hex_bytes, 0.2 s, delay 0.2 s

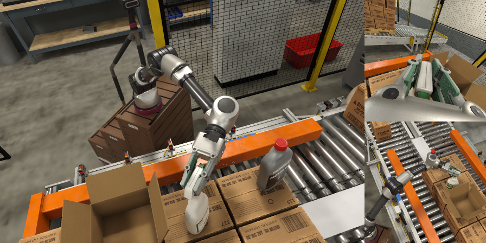R -29 566 329, -46 26 -85, -88 0 47, 24. Camera 1820, -7 70 71, 100 10 0

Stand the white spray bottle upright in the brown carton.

8148027F8800800800FFF
